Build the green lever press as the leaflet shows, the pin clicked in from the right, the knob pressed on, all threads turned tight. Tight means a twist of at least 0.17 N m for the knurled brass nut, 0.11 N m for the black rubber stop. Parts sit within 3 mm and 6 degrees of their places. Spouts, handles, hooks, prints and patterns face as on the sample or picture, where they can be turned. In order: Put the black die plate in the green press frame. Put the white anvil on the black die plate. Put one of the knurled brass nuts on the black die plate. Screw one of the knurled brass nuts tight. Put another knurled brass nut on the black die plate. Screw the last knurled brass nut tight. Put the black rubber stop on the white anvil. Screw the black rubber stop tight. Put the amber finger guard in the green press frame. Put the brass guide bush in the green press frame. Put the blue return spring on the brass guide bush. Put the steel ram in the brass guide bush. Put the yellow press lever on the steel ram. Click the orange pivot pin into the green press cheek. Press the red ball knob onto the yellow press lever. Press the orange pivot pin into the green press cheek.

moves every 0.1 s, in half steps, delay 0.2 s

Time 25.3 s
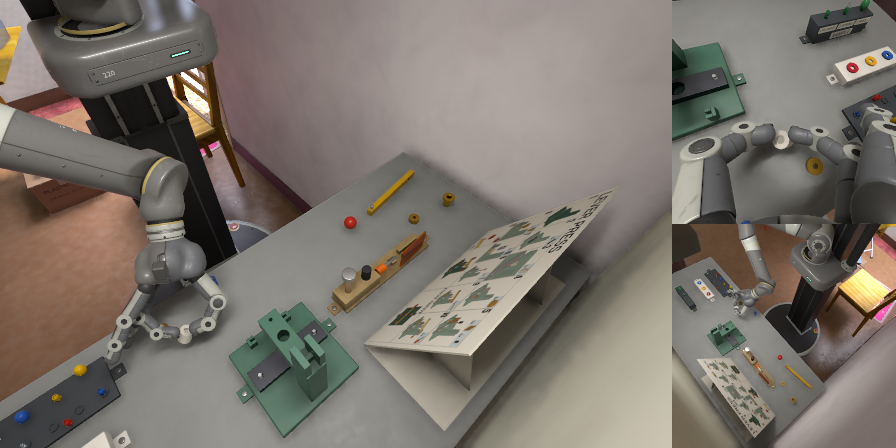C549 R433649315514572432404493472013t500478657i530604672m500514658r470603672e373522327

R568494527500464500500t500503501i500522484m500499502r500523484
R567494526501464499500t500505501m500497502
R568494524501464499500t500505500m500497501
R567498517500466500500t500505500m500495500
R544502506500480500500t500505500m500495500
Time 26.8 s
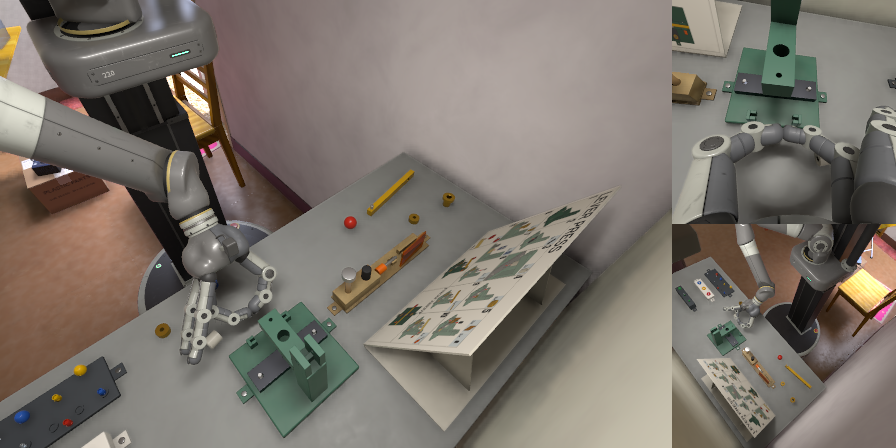C549 R460648324543572446427492432000t500487658i530615665m500507660r470617663e389516326

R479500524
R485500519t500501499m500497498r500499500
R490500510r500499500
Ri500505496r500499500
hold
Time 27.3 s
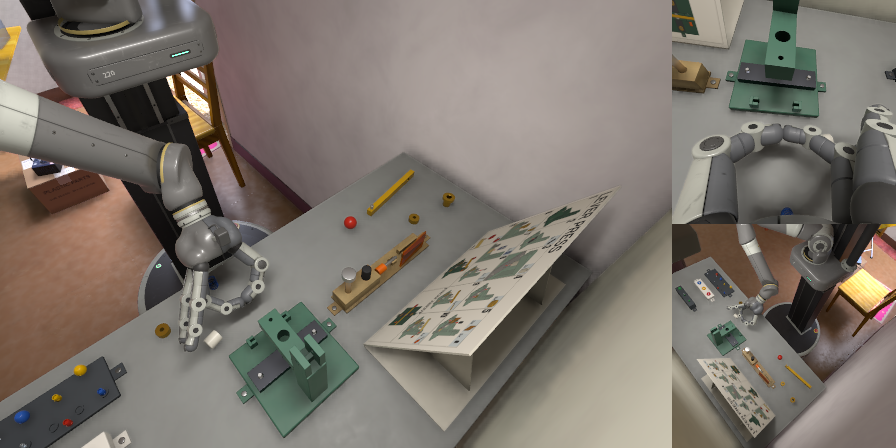C549 R456648329543572445427492432000t500487658i530611668m500507660r470611667e386518326

Rt500501499
hold
Rt500499502i500505496m500500501r500501500
Rt500486512m500513510r500504498
Rt500456523i500505496m500544523r500509494
Rt500431517i500512490m500568518r500511491
Rt500435505m500562506r500509492
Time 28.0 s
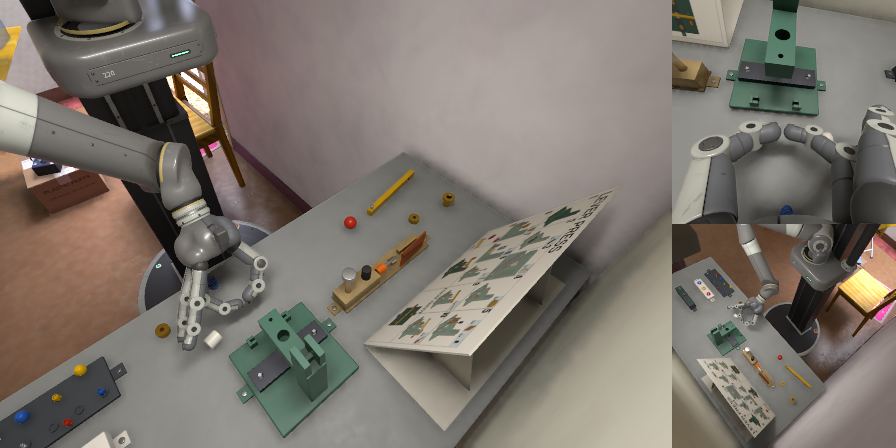C549 R455648329543572445427492432011t500480665i530613667m500515667r470614666e386518326

Rt500461497m500539496r500506495
Ri500505496m500520495
Rt500493497i500505496
Rt500494498i500503497
R494502497500498500500t500504499m500493500
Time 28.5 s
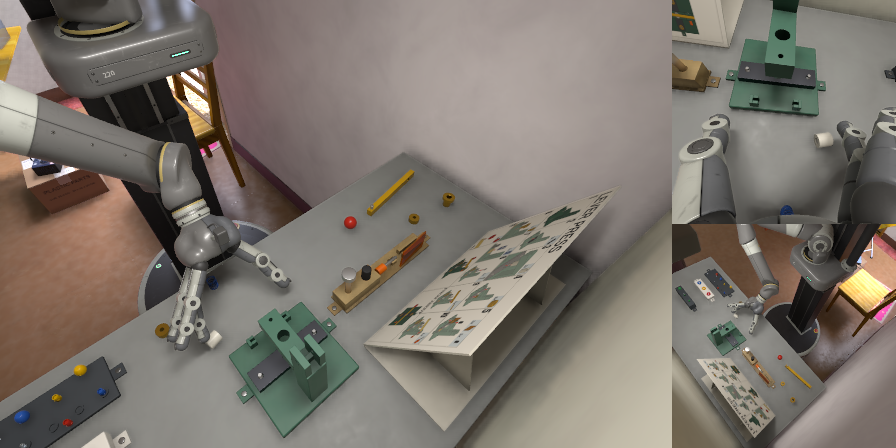C549 R455648329543572445427492432152t500411677i530623658m500589678r470625657e386518326

R483504492501496501500t500510499m500488500
R466506481504490504500t500510499m500489500
R443510470507482507500t500509499m500490500
R432516461509480508500t500508499m500489499
R434522461509480508500t500507500m500489500
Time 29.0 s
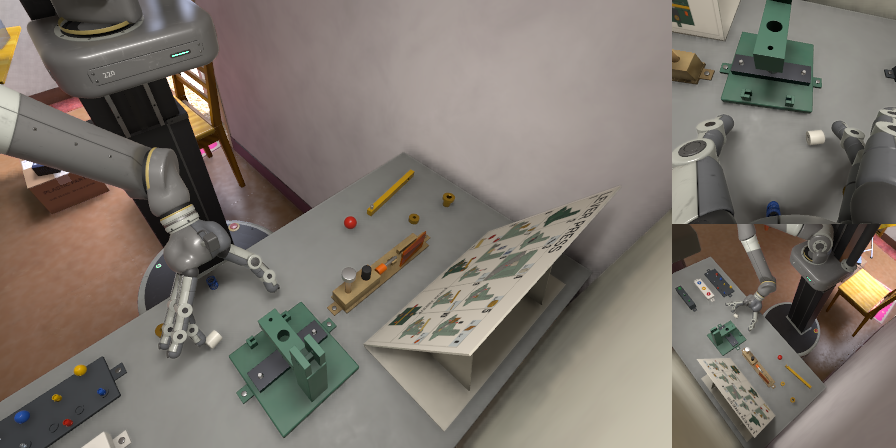C549 R450649327545574449431492428135t500419676i530621660m500577678r470625657e383514326

R454526467507486507500t500507500m500489500
R481526479504492504500t500507500m500488500
R500524489t500508500m500488500
R508520494t500508500m500488500
R507514496t500509500m500488500
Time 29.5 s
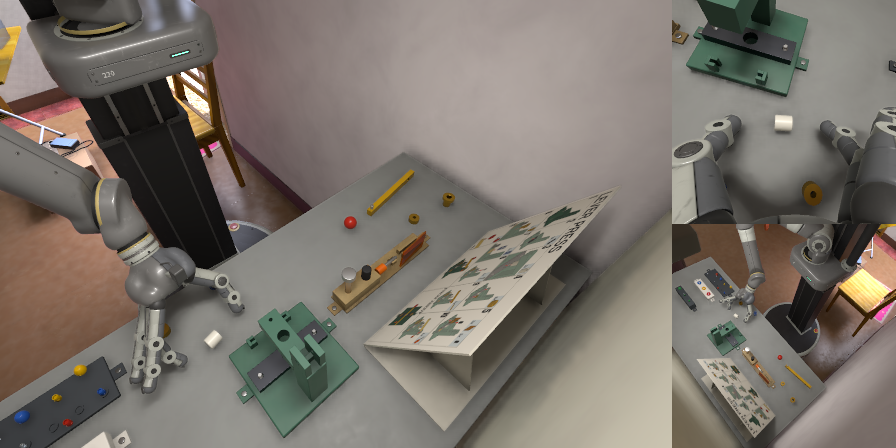C549 R438656319547579460442493419106t500430676i530621660m500559678r470625657e376508329

R503508497t500509500m500488500
Rt500511500m500488500
Rt500513500m500488500
Rt500514500m500488500
Rt500513500m500495500
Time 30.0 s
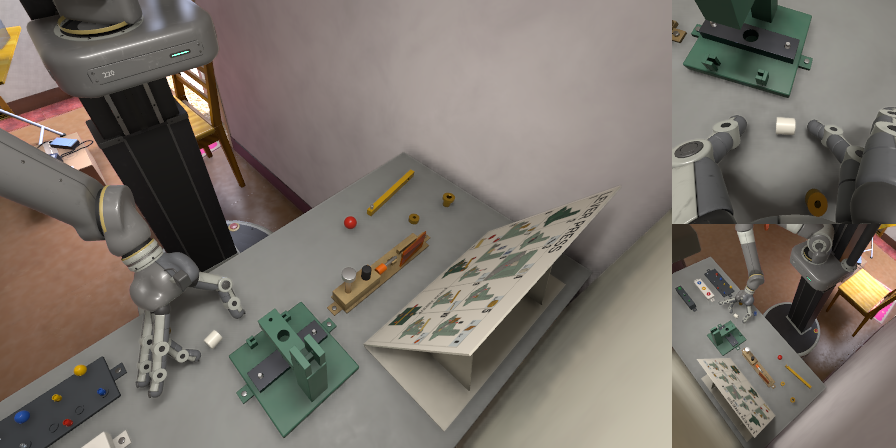C549 R440658318548579461442495419077t500439676i530621660m500539678r470625657e376511328

Rt500512500m500495500
Rt500512500
Rt500512500
Rt500512500
Rt500512500
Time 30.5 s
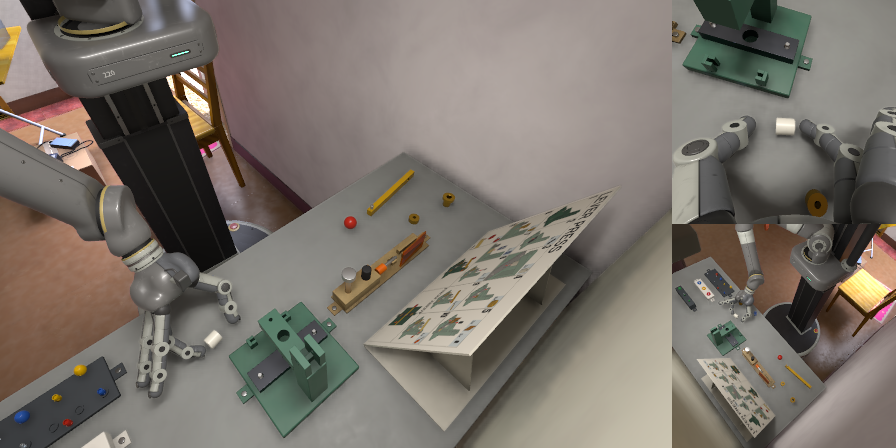C549 R440658318548579461442495419058t500450676i530621660m500531678r470625657e376511328

Rt500512500
Rt500504499i500503497m500493498r500499500
Rt500513497i500500499m500478493r500497503
Rt500523493i500497503m500465485r500493506
Rt500525493i500494505m500470486r500493506
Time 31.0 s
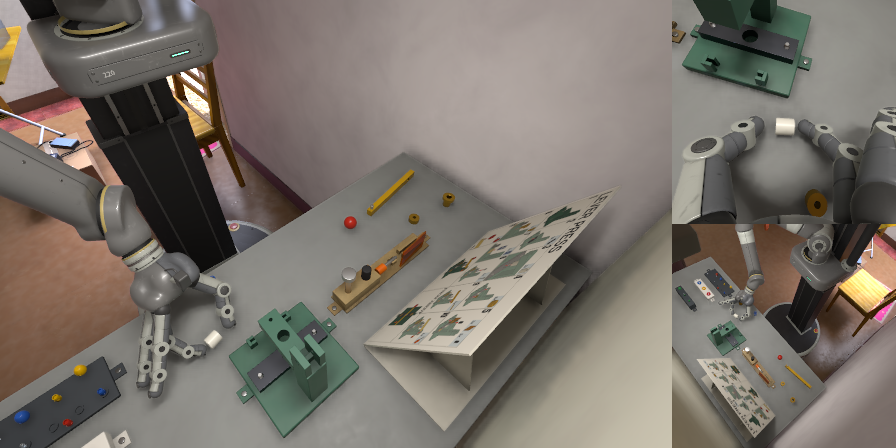C549 R440658318547579461442494419043t500461676i530621660m500527677r470623658e376511328

R499498499t500499502i500505496m500519506r500502498
R499496499t500498503m500523507r500505496
R501496499t500496503m500524506r500505496
Ri500505496m500508502r500505496
R500502500m500498499r500504497
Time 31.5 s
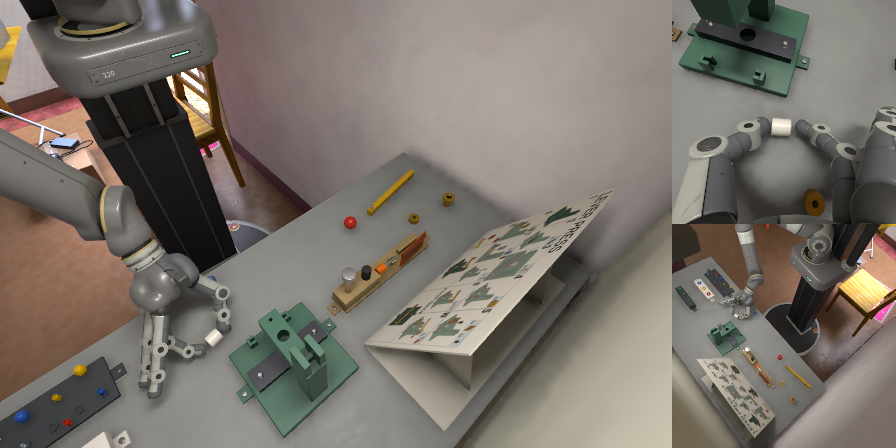C549 R439658318547579460442493419038t500469675i530620661m500530678r470621661e376511328

hold
Rt500499500
R500504500m500498500
hold
hold
R499504504499502501500t500505500m500495500
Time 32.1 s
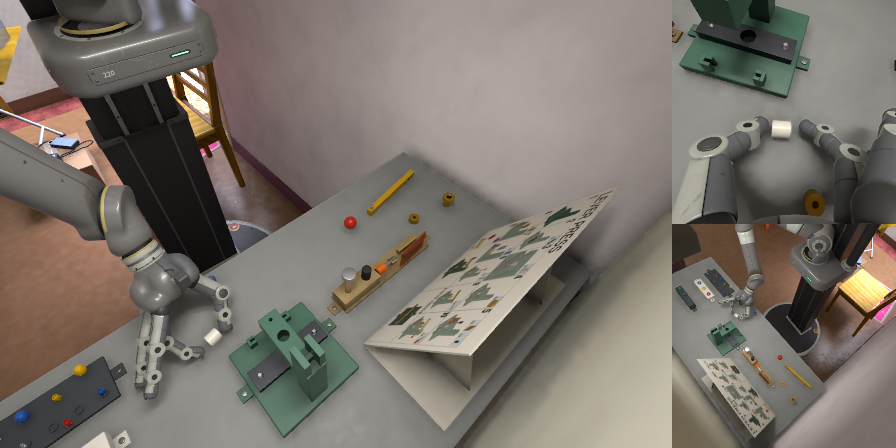C549 R439657318547579460442493419040t500467676i530624657m500531678r470625657e377511328

R497504509499504501500m500495500
Rt500505500m500495500
Rt500505500m500495500
Rt500505500m500495500
Rt500505500m500495500
Rt500505500m500495500
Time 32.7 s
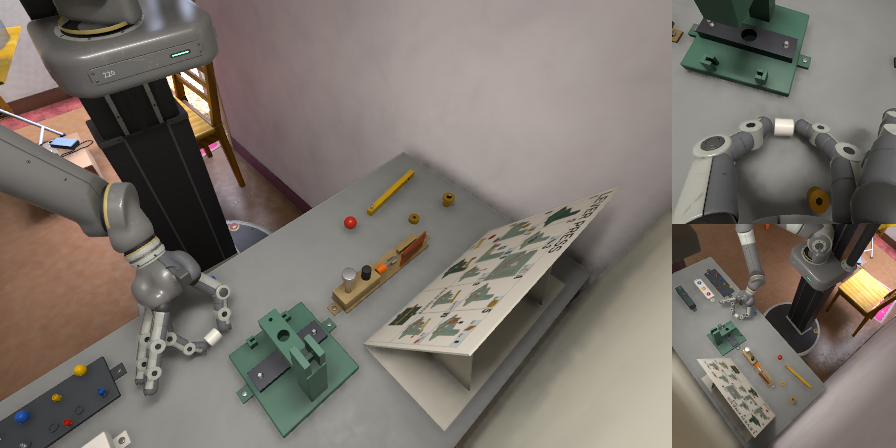C549 R439658319546579459440493420028t500472676i530624657m500524678r470625657e377511328

R499502499500502500500t500502500m500499500
R499492499500508500500t500503499i500499501m500495498r500499501
R500480500499514501500t500506498i500495504m500491497r500493506
R500474497499524501500t500505498i500493506m500491497
R497478494500532500500t500503499i500492506m500495498r500492506
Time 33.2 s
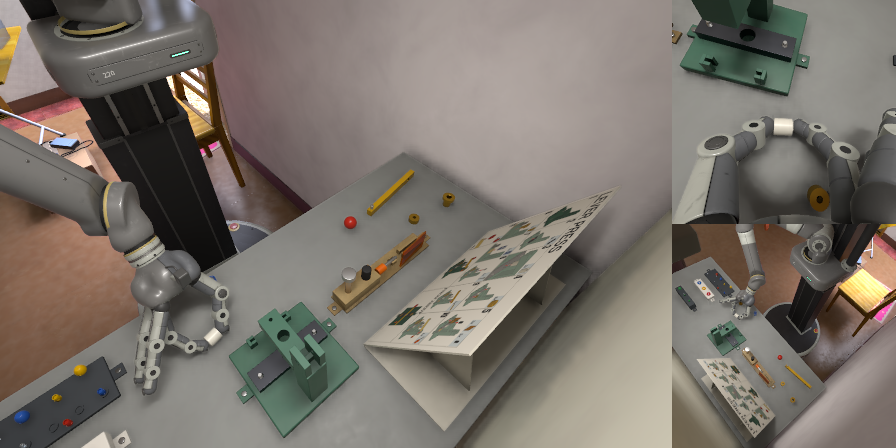C549 R439656319545579457437493422022t500475676i530624658m500521678r470624657e377510328

R494486492500536500500t500504499i500492506m500494498r500492506
R491494492500538500500i500492506m500493498r500492506
R493498490500538500500t500505498i500492505m500492497r500492505
R491502489499536501500i500492505m500491497r500492505
R491502486499536501500i500492505r500492505
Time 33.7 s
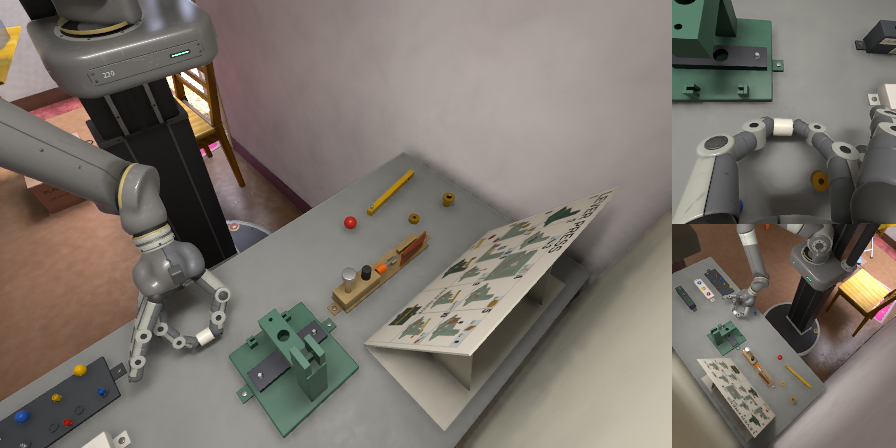C549 R438652317531579447418493443022t500476676i530613666m500521678r470613666e380509328

R493500487500538500500t500504499i500492505m500493498r500492505
R493500487500538500500m500492497r500493504
R493500487499536501500t500505498i500496502
R493500487499536501500r500497501
R493500487500536500500i500498501r500497501
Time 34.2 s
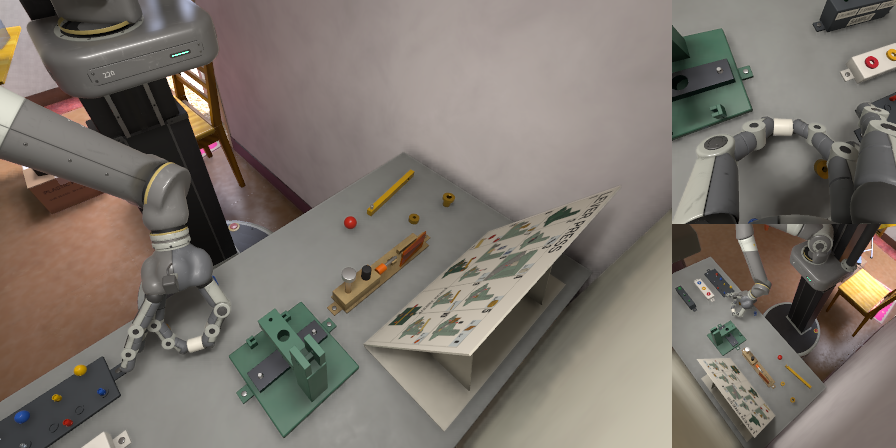C549 R434652313508579439403493479021t500476676i530601674m500520678r470600674e386514326

R493502487500536500500i500497501r500497501
R494502486499538501500
R491500486499538501500
R493500485500536500500t500505499i500498501r500499501
R491502486500536500500
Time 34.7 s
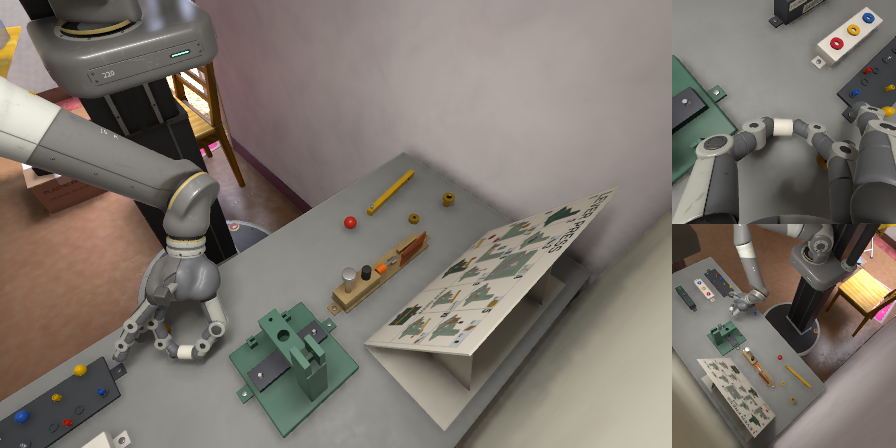C549 R432653310488579439401493510021t500476675i530597676m500520678r470596676e392516326

R493506487500536500500e518512498
R497514489501532501500
R497522492501526501500
R499522496500518500500
R500520500500512500500i500501499m500493498r500499500
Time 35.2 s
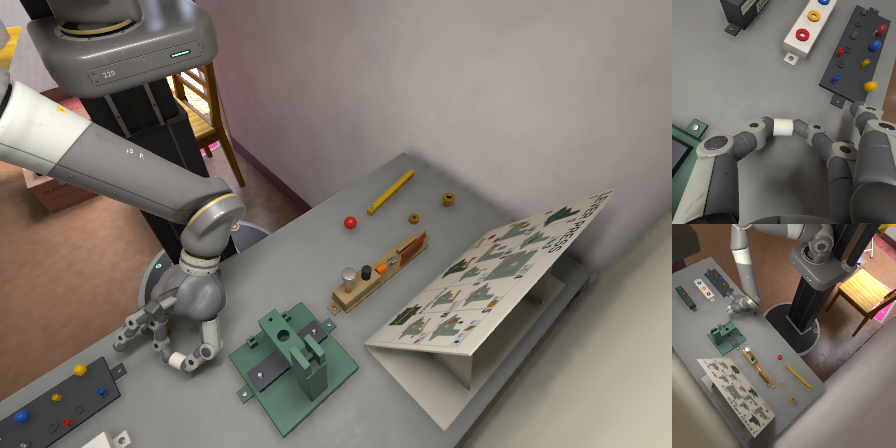C549 R430654306469579447410493543021t500476676i530595676m500520678r470595677e398518325

R500516503499506499500m500492497r500498501
Rr500496502
Rr500494503
Ri500499500
R500506500t500504499m500494498r500496502
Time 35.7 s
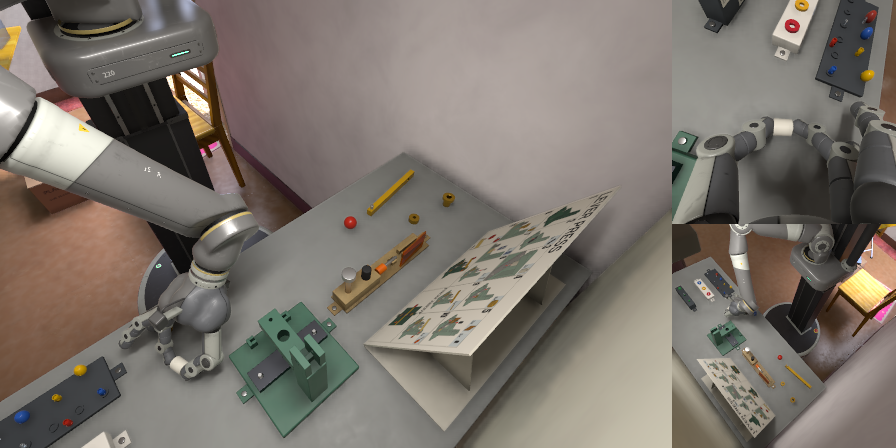C549 R429657306462579451414490551021t500476676i530595676m500520678r470601673e402521325

Rt500501500i500501500m500498500r500499501
Rt500499500i500501500m500501500r500501500
Rt500498500m500502500
Rt500496500m500503499r500498501
Rt500494500m500503499r500498501
Rt500491501i500514493m500506500r500510494
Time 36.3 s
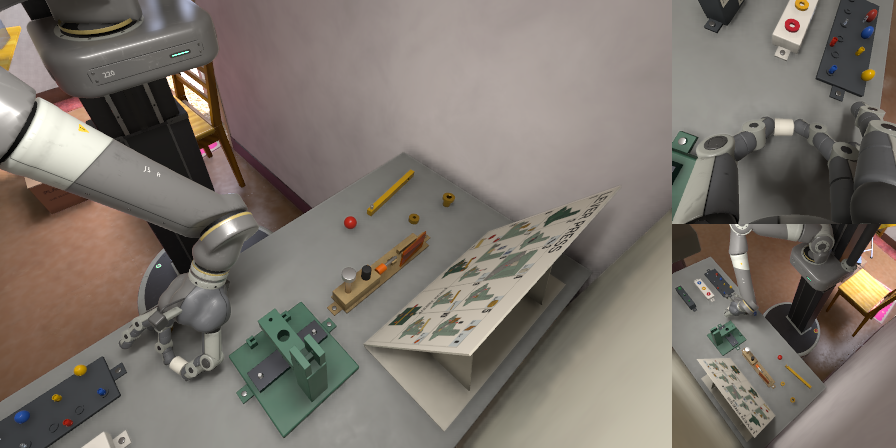C549 R429658306463579451415491551024t500476675i530596676m500523678r470604672e402521325

Rt500491501i500520489r500514490
Rt500491501i500519488r500518487
Rt500491501i500513490
Rt500492501i500510492r500507494
Rt500493501i500507494
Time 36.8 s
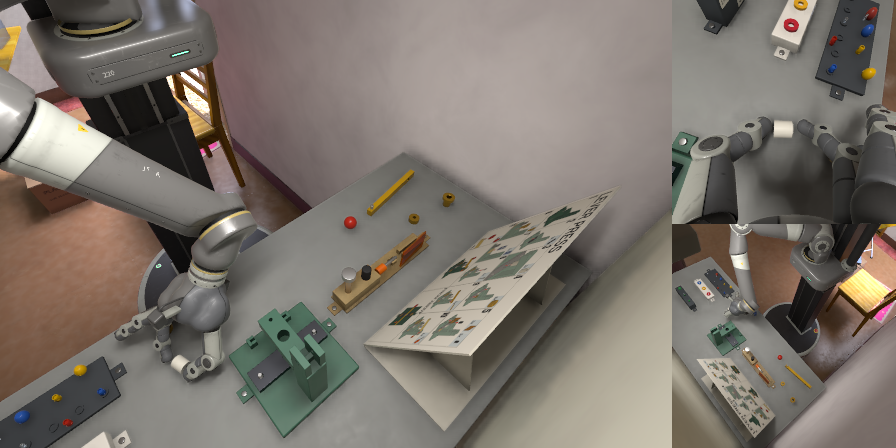C549 R429658306463579450415493552035t500470675i530614666m500529678r470617663e401522325

Ri500504496r500501499
Rt500494502i500502498
Rr500505496
R501502499t500495502
R501492499r500502498
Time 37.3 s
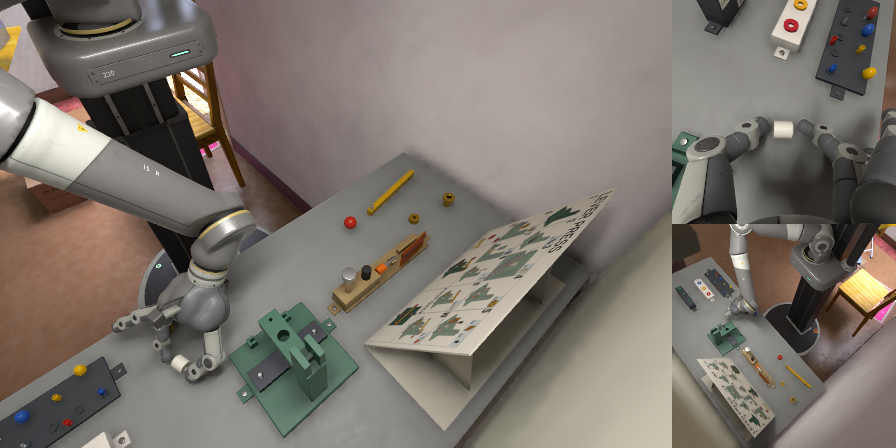C549 R429658306464579450415493552039t500467675i530624657m500529678r470622660e401521325

R501480499504498501500e490484502
R503472497513488504500t500502500e477474503
R503474497521480507500t500505499e466470503
R504480496524476507500
R506486494527476507500t500504499
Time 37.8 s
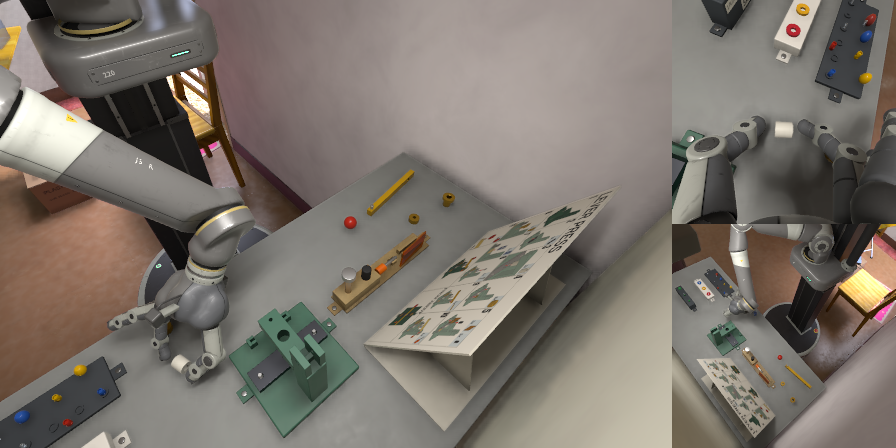C549 R430654306464580452413490548043t500463677i530625657m500529678r470625657e399518326

R508488494527476507500
R506490494527476507500
R507490496527476507500e476494502
R506492494526476508500e477500500
R508492494526476508500e482506499
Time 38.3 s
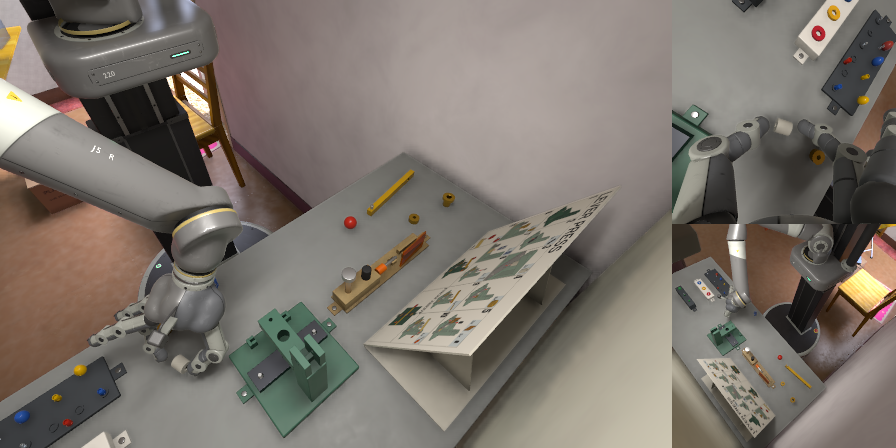C549 R431650305468588465406475522038t500468676i530625657m500529678r470625657e391512327

R507492496527476507500
R506492494527476507500
R506492494526476508500
R508492494526476508500
R508494494527476507500
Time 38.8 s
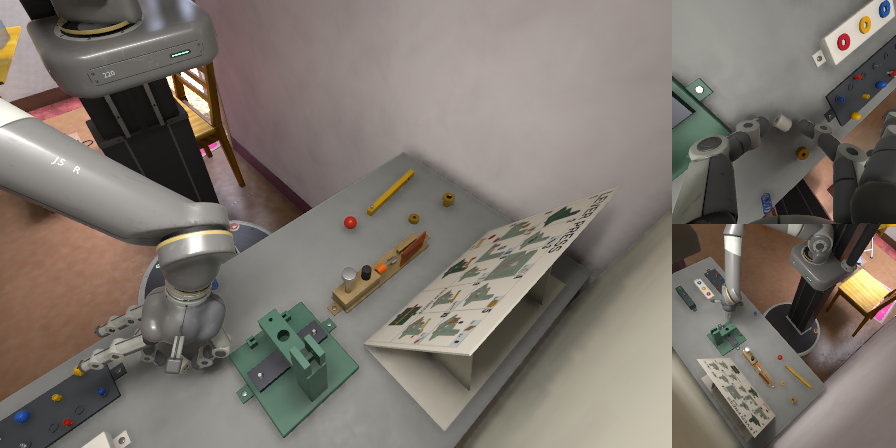C549 R433648304468593481406466493038t500468676i530625657m500529678r470625657e387513326

R507494496527476507500
R507492496527476507500
R507492496524476507500e507524496
R508494494524476507500e510526496
R507494496526476508500e518526495
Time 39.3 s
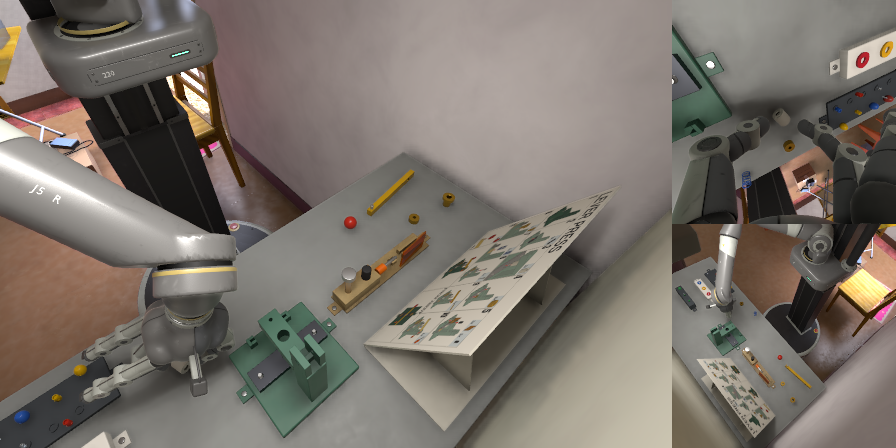C549 R435646302464593497414465463038t500468676i530625657m500529678r470625657e387518326

R510494496526476508500e524528495
R508496497526478508500
R507496496526478508500
R507496496526476508500
R507496496526476508500
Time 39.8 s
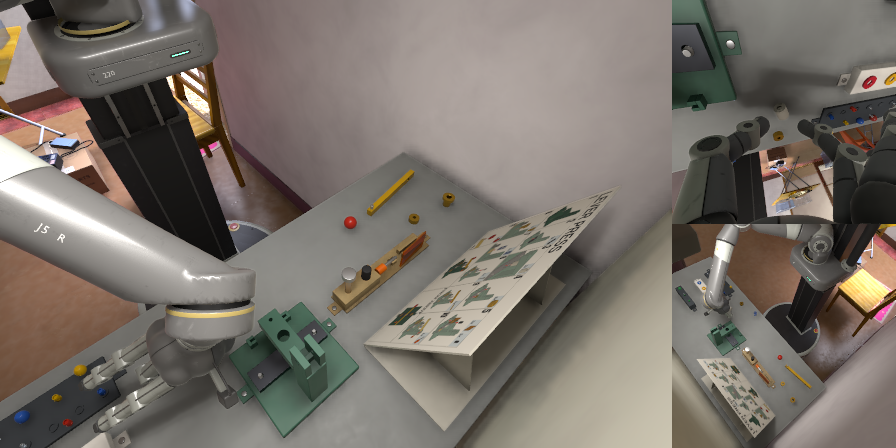C549 R437644302457590510428472437038t500468676i530625657m500529678r470625657e392525324

R506498497526476508500
R506502497526476508500
R500512500524478507500
R496520501520482505500
R490524504510488504500
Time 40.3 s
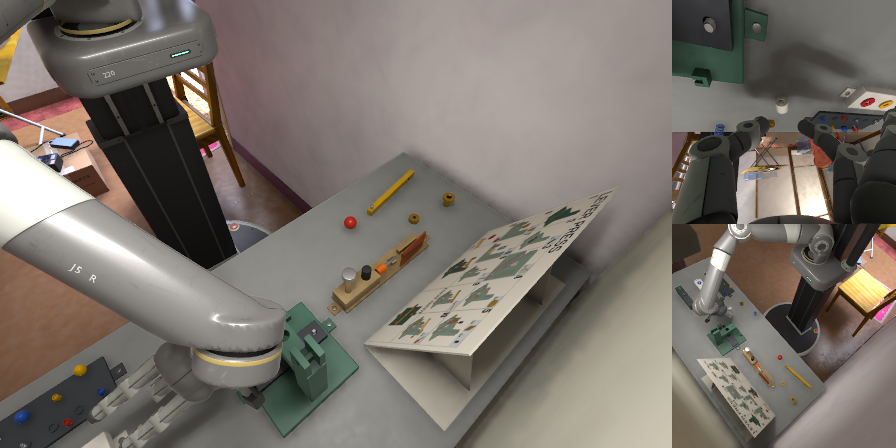C549 R439643301447582521446486417038t500468676i530625657m500529678r470625657e402532324

R490524504503496503500
R493514502
R497504500
hold
hold
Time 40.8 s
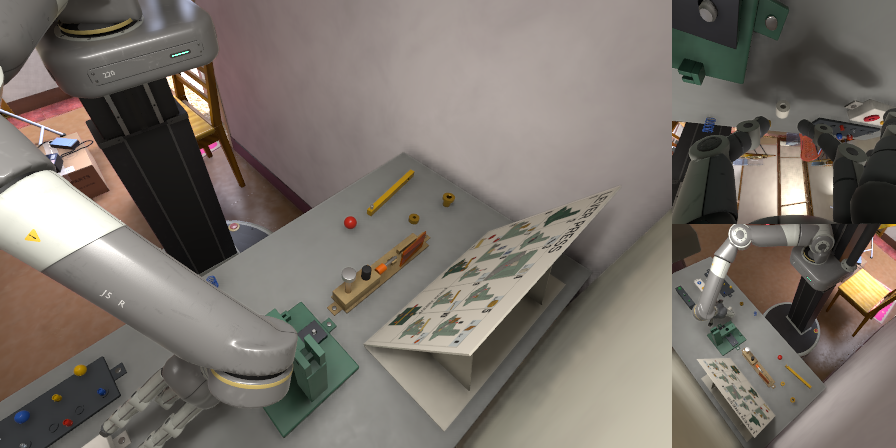C549 R437648301442578524455493411038t500468676i530625657m500529678r470625657e405539325

hold
R496508501
R490520504
R485534507e486528500
R483540509
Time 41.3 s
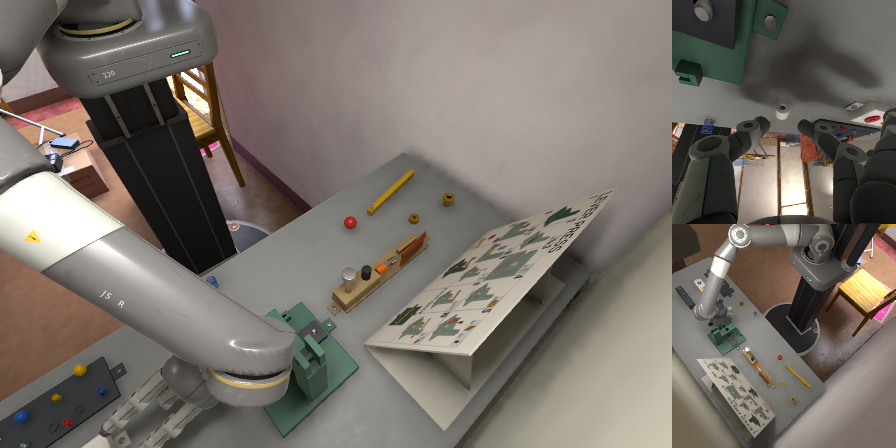C549 R436650302442578523455493411038t500468676i530625657m500529678r470625657e405540325

R485534507
R490522504
hold
R499502501
hold
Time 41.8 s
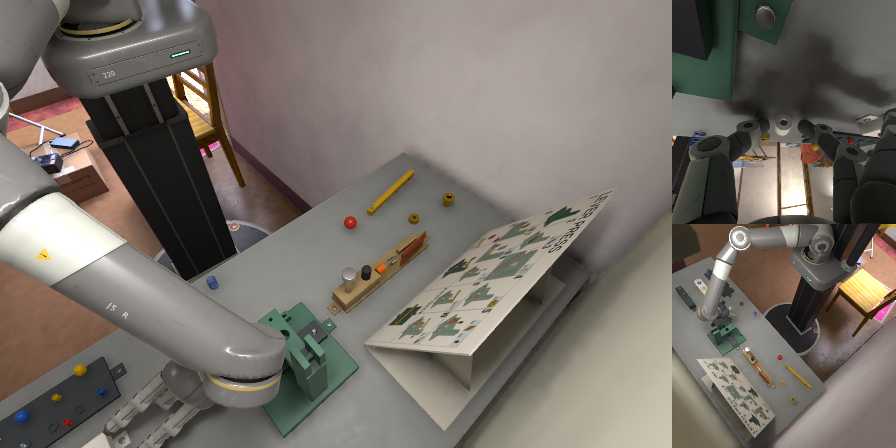C549 R433658303442578523455493411037t500468676i530625657m500529678r470625657e402545325

hold
Rt500504500m500495500
hold
Rm500495500
Rt500504500m500495500
Rt500504500m500495500
Rt500504500m500495500
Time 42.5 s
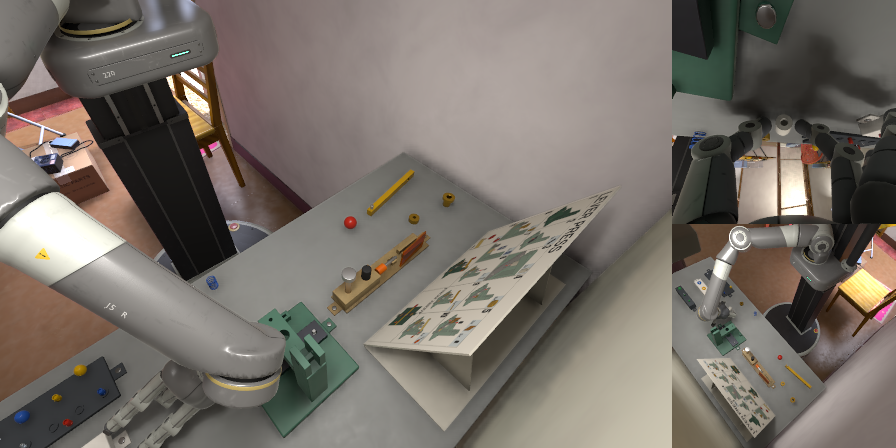C549 R433658304443578524454493411030t500471675i530625657m500525678r470625657e402545325

Rt500504500m500495500
Rt500504500m500495500
Rt500504500m500501500
Rt500501499i500499501m500496498r500499501
Rt500504499i500494505m500491497r500494505
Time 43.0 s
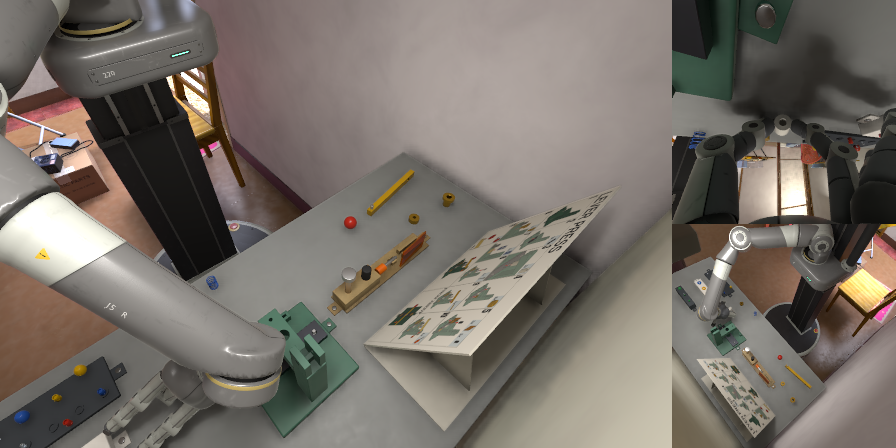C549 R433658303443578523455493411020t500476676i530625657m500519678r470625657e402545325

Ri500493506m500490497r500493506
R500496500t500505498i500492506r500492506
R500484500i500492506r500492506
R503468503496500496500t500504499i500492506m500495499r500492506
R507456507490502487500t500502500i500492505m500497499r500492505
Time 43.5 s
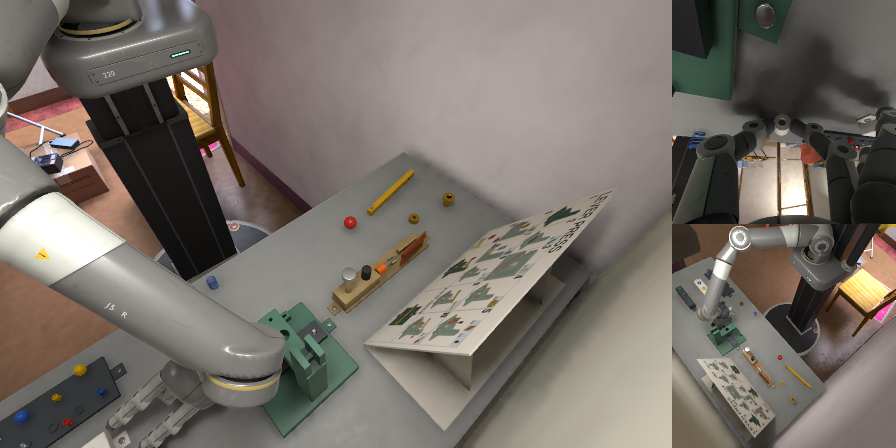C549 R432657303443578523455493411018t500476676i530618662m500517678r470618663e402545325

R512460514486504480500i500493504
R514474520483504475500i500497502
R517486522481504471500t500503499i500501500r500501500e422470503
R519490521480504472500e421478507
R520492522480504472500e431484508
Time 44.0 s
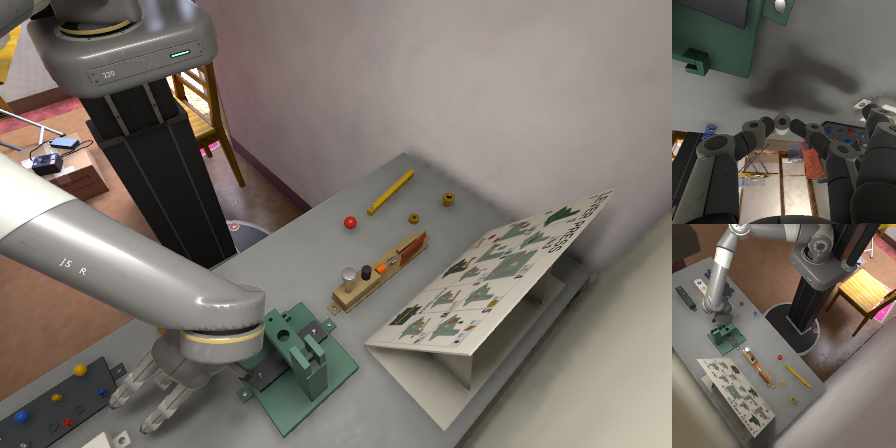C549 R436649307457589514451490413019t500475676i530608669m500517678r470607669e386531324

R520494522478504471500r500499500e431488511
R517496522480504469500m500495499r500500499
R516496524480504469500m500496499r500500499
R517494522478504471500r500501500
R520496522478504471500t500504499i500498501m500495498r500499501e441514518
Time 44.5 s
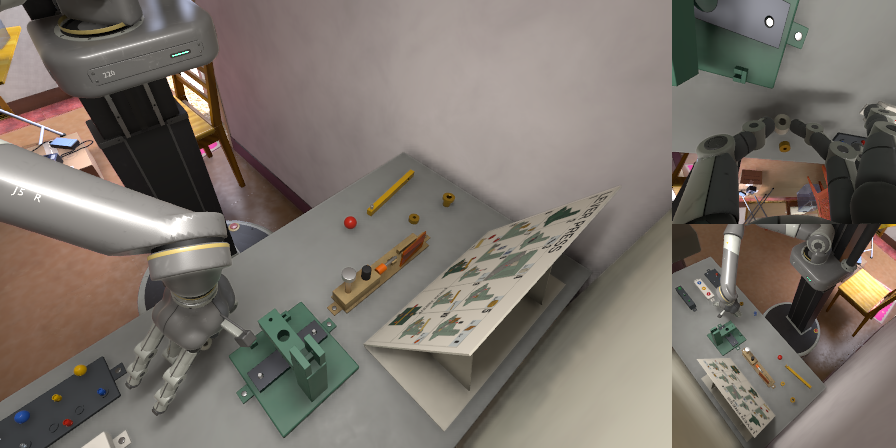C549 R441647312480598498446487417019t500476676i530609669m500518678r470608669e371528327

R520498522481504471500i500497502m500494497r500496503e435528521
R517498522480504469500t500505498i500495503m500493497r500494503e435532524
R517498522478504471500t500506498i500494503m500492497r500493504
R517498525478504471500i500494503m500493498r500493504
R519498524478504471500i500494503r500493504e440566533
